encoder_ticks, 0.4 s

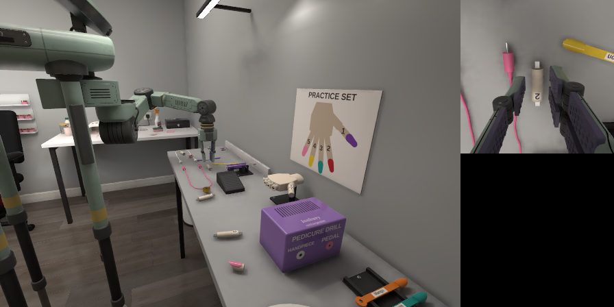R joints -63 105 86 128 76 84 -138, 600 -17 55, 0 0 -100, 96 -28 0, 28. Torso joints 618. Base. Camera 77 -890 397, 58 76 -30, 80 -60 1
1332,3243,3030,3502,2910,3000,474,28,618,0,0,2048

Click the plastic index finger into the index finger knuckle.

1338,3221,3081,3511,2959,2971,466,26,618,0,0,2048
